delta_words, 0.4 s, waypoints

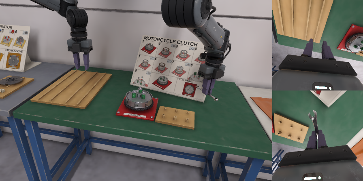R 325 378 743, 0 100 0, 94 0 34, 10. L -237 311 825, 0 100 0, 99 0 -12, 32. Base. Camera 488, 1 46 89, 100 -3 0

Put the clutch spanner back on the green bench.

R right 83 down 20 away 20 cw 1 close 10 L right 1 B499500500
